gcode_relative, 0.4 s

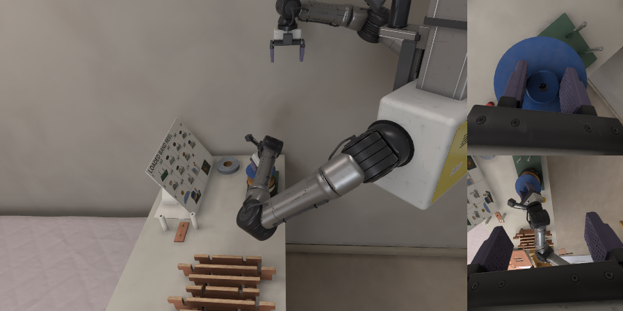R 546 29 574, 0 7 -100, -66 -75 -5, 94. L 550 196 157, 56 -3 -83, -6 -100 0, 43. Base. Camera -307 816 987, 70 -41 -59, -57 -81 -12

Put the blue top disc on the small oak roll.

T2 G91 G1 X0.5 Y1.1 Z-7.7 A0.0 B0.0 C0.0 S28.7
